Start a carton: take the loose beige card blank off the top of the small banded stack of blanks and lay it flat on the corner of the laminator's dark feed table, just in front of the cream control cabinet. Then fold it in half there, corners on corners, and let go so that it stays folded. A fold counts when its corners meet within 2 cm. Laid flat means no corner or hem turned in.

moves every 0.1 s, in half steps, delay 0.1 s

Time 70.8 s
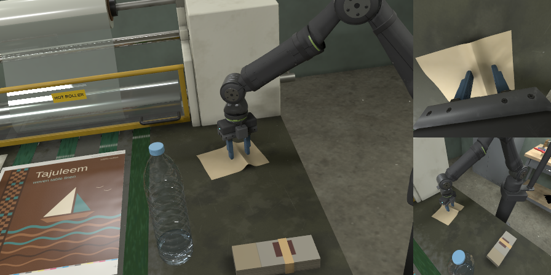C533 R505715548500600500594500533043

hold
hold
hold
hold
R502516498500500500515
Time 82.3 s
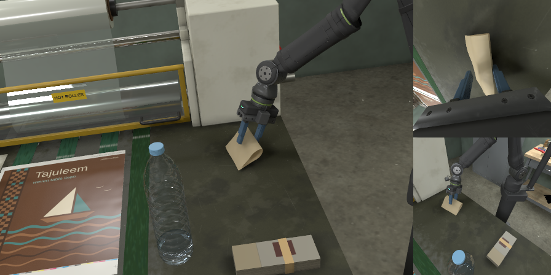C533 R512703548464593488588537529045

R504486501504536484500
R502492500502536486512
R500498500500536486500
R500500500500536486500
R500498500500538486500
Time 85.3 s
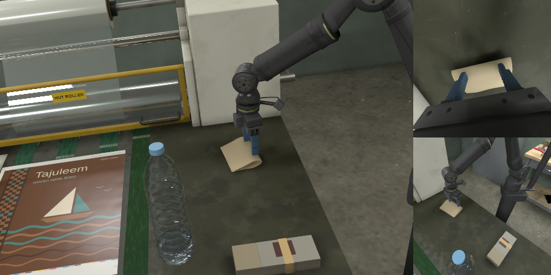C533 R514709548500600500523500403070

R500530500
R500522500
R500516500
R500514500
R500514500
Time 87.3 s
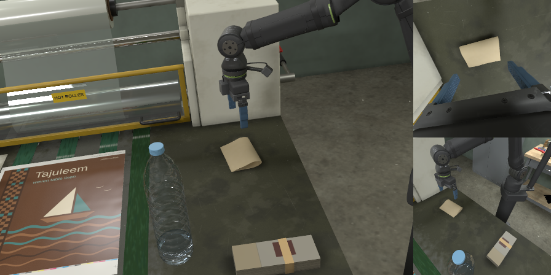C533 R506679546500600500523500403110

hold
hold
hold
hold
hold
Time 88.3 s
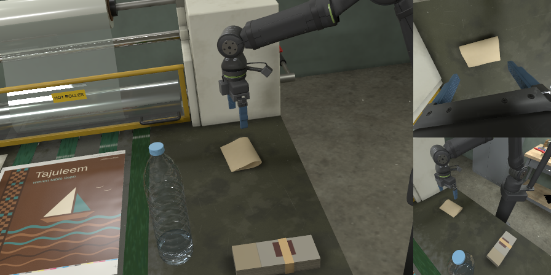C533 R506679546500600500523500403110

hold
hold
hold
hold
hold
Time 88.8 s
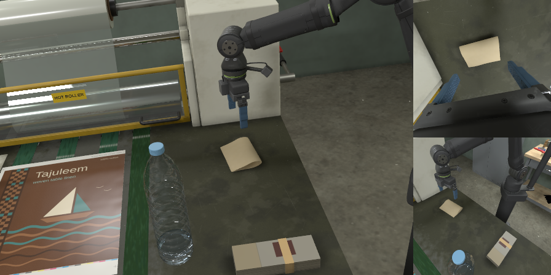C533 R506679546500600500523500403110

done
